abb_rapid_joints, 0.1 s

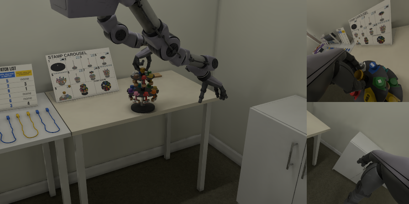R joints 33 -16 36 152 35 -158, 604 17 991, 0 0 -100, 100 0 0, 96, tips 15 -12 123, 26 105 124, 5 106 125, -16 106 122, -40 102 103. L joints 28 8 50 -18 -107 136, 449 432 1047, 0 0 -100, 80 -60 0, 29, tips 15 -24 124, 22 -68 125, 5 -68 125, -11 -40 66, -27 -38 59. Torso joints 768. Base. Camera -342 -1100 1608, 45 80 -41, 87 -49 1
T_ROB_R: MoveAbsJ [33.1,-15.8,36.0,151.9,35.3,-157.5], vmax, fine, tool0;
T_ROB_R: g_MoveTo 96.0;
T_ROB_R: Set_thumb [15.0,-12.1,123.1];
T_ROB_R: Set_index [25.9,105.4,124.4];
T_ROB_R: Set_middle [5.0,106.3,125.3];
T_ROB_R: Set_ring [-16.1,106.2,121.7];
T_ROB_R: Set_little [-39.7,102.0,103.2];
T_ROB_L: MoveAbsJ [28.1,7.8,50.4,-18.1,-106.5,136.5], vmax, fine, tool0;
T_ROB_L: g_MoveTo 29.0;
T_ROB_L: Set_thumb [15.1,-24.4,124.4];
T_ROB_L: Set_index [22.4,-68.5,125.4];
T_ROB_L: Set_middle [5.0,-68.5,125.3];
T_ROB_L: Set_ring [-11.3,-40.2,66.1];
T_ROB_L: Set_little [-27.1,-37.9,59.1];
Set_torso [768.3];
Set_base [0.0,0.0,0.0];

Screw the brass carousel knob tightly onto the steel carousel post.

T_ROB_R: MoveAbsJ [33.2,-15.8,36.0,151.9,35.3,-157.6], vmax, fine, tool0;
T_ROB_L: MoveAbsJ [28.2,7.8,50.3,-18.2,-106.5,136.3], vmax, fine, tool0;
T_ROB_L: g_MoveTo 25.4;
T_ROB_L: Set_thumb [15.0,-24.6,124.3];
T_ROB_L: Set_index [22.5,-65.0,125.4];
T_ROB_L: Set_middle [5.0,-65.2,125.3];
T_ROB_L: Set_ring [-11.4,-40.4,66.0];
T_ROB_L: Set_little [-27.3,-37.9,58.5];
Set_base [0.2,0.2,0.0];
